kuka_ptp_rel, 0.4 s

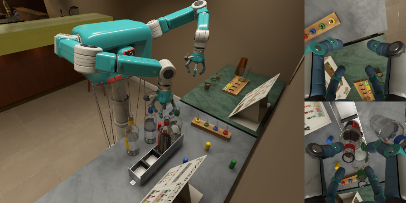R joints 96 25 -89 73 103 -78 -62, 501 -35 308, 0 0 -100, -58 81 0, 52, tips 0 -33 123, 32 0 122, 0 32 123, -35 0 123. L joints 105 86 -107 123 -76 72 -93, 369 341 349, -1 0 -100, -81 -59 1, 56, tips 0 34 123, 34 0 123, 0 -35 123, -35 0 123. Torso joints 659. Base. Camera 942 -462 814, -62 51 -59, 62 78 2

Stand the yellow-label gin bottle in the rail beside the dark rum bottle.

R: PTP_REL {A1 -0.01, A2 18.00, A3 -1.69, A4 27.88, A5 -1.96, A6 3.74, A7 -2.92}
R: GRIP(55.2)
R: SET_index({index_x 1.2, index_y 0.0, index_z 0.7})
R: SET_middle({middle_x 0.0, middle_y 1.9, middle_z 0.8})
R: SET_ring({ring_x 0.9, ring_y 0.0, ring_z 0.3})
L: PTP_REL {A1 0.00, A2 0.08, A3 0.01, A4 -0.14, A5 0.09, A6 0.05, A7 -0.23}
L: GRIP(55.3)
